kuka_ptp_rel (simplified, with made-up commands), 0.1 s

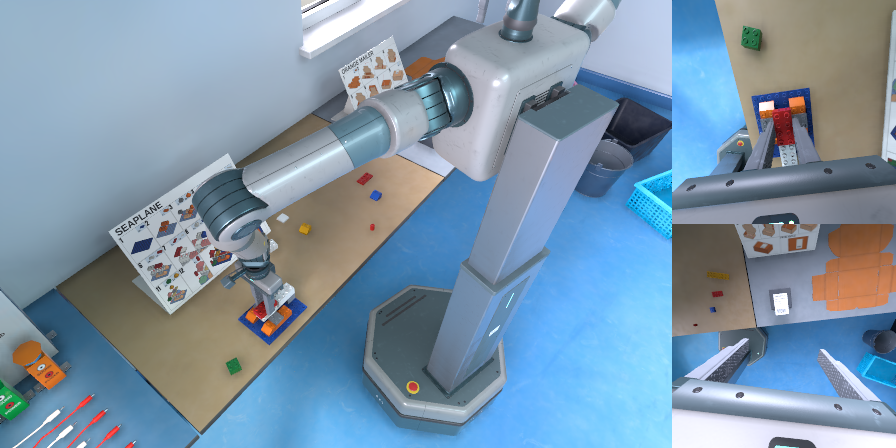R joints -4 124 8 123 121 -75 33, 414 -437 550, 0 0 -100, 0 -100 0, 128. L joints 53 93 -118 111 -125 31 -38, 203 595 69, 0 0 -100, 97 25 0, 30. Torso joints 886. Base. Camera -468 846 1168, 54 -40 -74, -59 -80 0

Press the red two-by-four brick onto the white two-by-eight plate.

R: PTP_REL {A1 0.07, A2 -0.01, A3 -0.02, A4 0.05, A5 0.00, A6 -0.02, A7 0.02}
L: PTP_REL {A1 -0.03, A2 -0.01, A3 -0.02, A4 0.03, A5 -0.13, A6 -0.04, A7 0.14}
L: GRIP(0.0)
